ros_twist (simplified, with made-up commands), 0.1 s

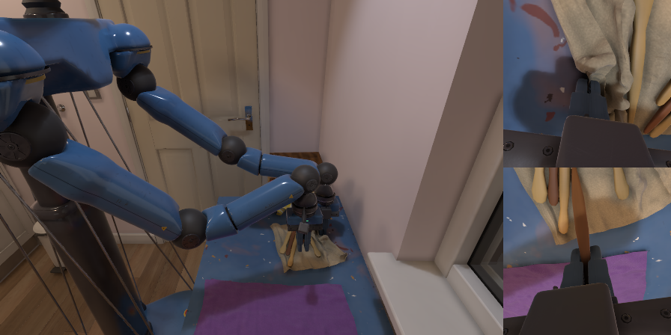R 586 -36 915, 1 -7 -100, 100 5 1, 9. L 675 115 835, 1 -12 -99, -100 0 -1, 2. Base. Camera 494 -612 1504, -7 87 -48, 100 6 -5

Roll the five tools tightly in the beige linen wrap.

right_twist: {linear: {x: 0.000, y: -0.009, z: 0.054}, angular: {x: 0.17, y: 0.01, z: 0.02}}
right_gripper: {position: 0.007}
left_twist: {linear: {x: 0.000, y: 0.000, z: 0.000}, angular: {x: 0.00, y: 0.00, z: 0.00}}
left_gripper: {position: 0.003}
cmd_vel: {linear: {x: 0.000, y: 0.000}, angular: {z: 0.00}}
